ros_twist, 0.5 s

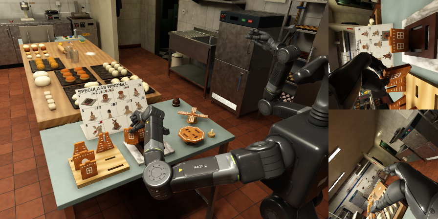R 499 -195 615, 85 52 12, 51 -85 9, 96, tips 15 -12 123, 21 106 124, 4 106 125, -13 107 122, -28 104 102. L 596 410 179, 42 54 -73, -79 61 0, 5, tips 15 -34 125, 24 -55 125, 5 -53 126, -10 -43 56, -22 -42 50. Base. Camera -274 781 812, 74 -47 -48, -52 -85 4

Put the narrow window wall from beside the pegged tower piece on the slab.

right_twist: {linear: {x: 0.000, y: 0.000, z: 0.000}, angular: {x: 0.00, y: 0.00, z: 0.00}}
right_gripper: {position: 0.096}
right_thumb: {thumb_x: 0.000, thumb_y: 0.000, thumb_z: 0.000}
right_index: {index_x: 0.000, index_y: 0.000, index_z: 0.000}
right_middle: {middle_x: 0.000, middle_y: 0.000, middle_z: 0.000}
right_ring: {ring_x: 0.000, ring_y: 0.000, ring_z: 0.000}
right_little: {little_x: 0.000, little_y: 0.000, little_z: 0.000}
left_twist: {linear: {x: -0.016, y: -0.116, z: -0.005}, angular: {x: 0.00, y: -0.01, z: -0.71}}
left_gripper: {position: 0.000}
left_thumb: {thumb_x: 0.000, thumb_y: 0.000, thumb_z: 0.000}
left_index: {index_x: 0.000, index_y: 0.000, index_z: 0.000}
left_middle: {middle_x: 0.000, middle_y: 0.000, middle_z: 0.000}
left_ring: {ring_x: 0.000, ring_y: 0.000, ring_z: 0.000}
left_little: {little_x: 0.000, little_y: 0.000, little_z: 0.000}
cmd_vel: {linear: {x: 0.000, y: 0.000}, angular: {z: 0.000}}
